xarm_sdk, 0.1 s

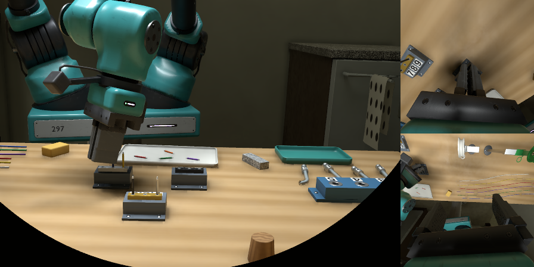R 643 -309 1145, 0 0 -100, 0 -100 0, 94. L 699 -73 873, 8 -24 -97, -94 -33 0, 6. Camera 1346 -107 1067, -93 27 -24, 27 96 3
right.set_servo_cartesian([643.1, -309.0, 1144.9, -180.0, 0.0, 0.0])
right.set_gripper_position(850)
left.set_servo_cartesian([698.9, -73.1, 872.6, 180.0, -14.5, -70.6])
left.set_gripper_position(54)

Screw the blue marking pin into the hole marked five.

left.set_servo_cartesian([703.2, -71.0, 872.6, 180.2, -14.7, -52.3])
left.set_gripper_position(72)
